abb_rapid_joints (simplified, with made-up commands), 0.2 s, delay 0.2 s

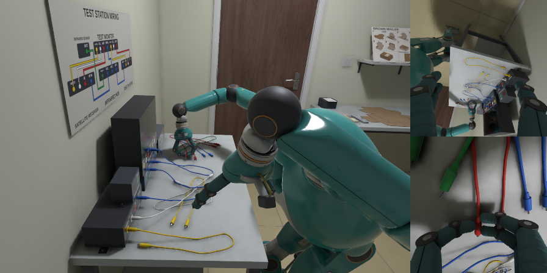R joints 96 85 -79 91 111 -79 -161, 496 -350 12, -17 20 -97, -98 -11 15, 6, tips 0 -13 128, 12 10 130, -12 10 130. L joints 144 123 -85 109 -48 102 44, 350 386 299, 12 -41 -90, 96 26 1, 126, tips 0 75 145, 12 -74 147, -12 -74 147. Torso joints 382. Base. Camera 418 820 613, -1 -92 -38, -100 0 4
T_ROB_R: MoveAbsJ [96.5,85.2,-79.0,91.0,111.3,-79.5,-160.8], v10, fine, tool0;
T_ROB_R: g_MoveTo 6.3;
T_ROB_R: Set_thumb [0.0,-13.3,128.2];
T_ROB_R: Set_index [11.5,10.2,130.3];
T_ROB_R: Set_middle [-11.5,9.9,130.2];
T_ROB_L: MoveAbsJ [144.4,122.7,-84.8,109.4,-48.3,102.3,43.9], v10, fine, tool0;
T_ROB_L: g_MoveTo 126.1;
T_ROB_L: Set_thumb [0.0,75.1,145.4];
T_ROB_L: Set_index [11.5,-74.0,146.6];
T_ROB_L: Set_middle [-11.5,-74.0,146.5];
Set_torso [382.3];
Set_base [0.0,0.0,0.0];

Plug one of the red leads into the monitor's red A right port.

T_ROB_R: MoveAbsJ [97.3,85.7,-78.3,91.2,111.8,-80.9,-160.5], v20, fine, tool0;
T_ROB_R: g_MoveTo 0.0;
T_ROB_R: Set_thumb [0.0,-6.9,125.7];
T_ROB_R: Set_index [11.5,6.2,128.3];
T_ROB_R: Set_middle [-11.5,4.1,127.5];
